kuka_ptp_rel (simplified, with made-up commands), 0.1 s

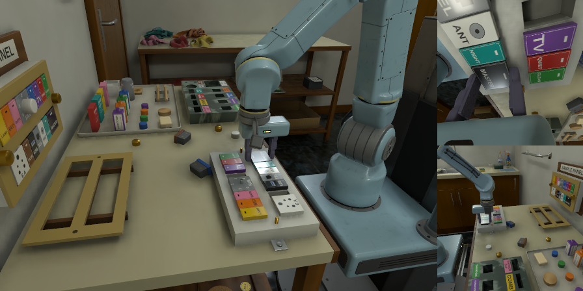R joints -32 6 -25 129 -12 54 81, 388 46 44, -1 -1 -100, 100 -1 -1, 43. Torso joints 321. Camera 576 600 388, -17 -86 -48, -98 19 2

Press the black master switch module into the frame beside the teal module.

PTP_REL {A1 -0.02, A2 -0.10, A3 0.01, A4 -0.07, A5 -0.15, A6 0.16, A7 0.04}
GRIP(58.5)
